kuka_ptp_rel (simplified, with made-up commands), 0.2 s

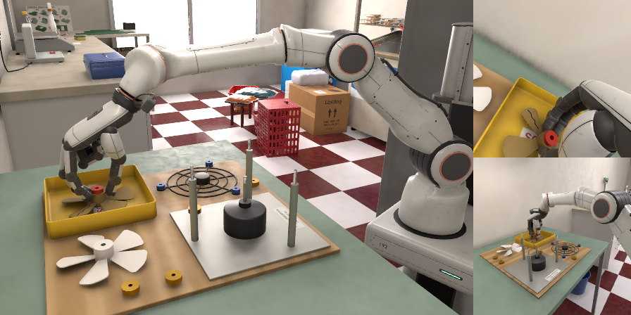R joints 40 41 57 -6 54 -28, 705 -479 870, 0 0 -100, 87 -50 0, 28, tips 21 41 176, 34 89 178, 9 91 178, -15 61 79, -32 60 72. Torso joints 316. Base. Camera 1065 313 1272, -65 -66 -37, -71 70 0

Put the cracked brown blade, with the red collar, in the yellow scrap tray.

PTP_REL {A1 0.06, A2 0.10, A3 -0.09, A4 0.05, A5 0.00, A6 -0.08}
GRIP(31.0)
SET_thumb({thumb_x -0.2, thumb_y -3.0, thumb_z 0.2})
SET_index({index_x 0.0, index_y 3.3, index_z 0.4})
SET_middle({middle_x -0.7, middle_y 1.9, middle_z 0.7})
